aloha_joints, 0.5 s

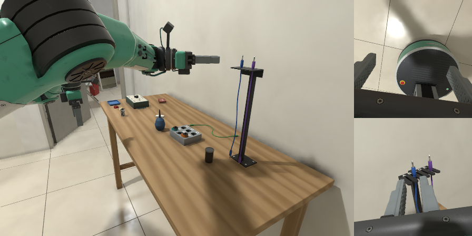R joints 119 14 -118 76 -148 86 99, 834 -167 374, 83 -55 0, -55 -83 2, 22. L joints 74 47 -55 125 94 -115 76, 454 211 130, 0 0 -100, 0 -100 0, 110. Torso joints 470. Camera 399 -635 427, 50 78 -37, 84 -54 1
[1.287, 0.813, -0.957, 2.180, 1.639, -2.012, 1.322, 1.00, 2.079, 0.244, -2.058, 1.325, -2.588, 1.494, 1.736, 0.20, 0.470]

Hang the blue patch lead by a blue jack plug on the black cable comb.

[1.286, 0.813, -0.958, 2.180, 1.638, -2.012, 1.322, 1.00, 2.096, 0.239, -2.043, 1.371, -2.573, 1.546, 1.739, 0.20, 0.470]
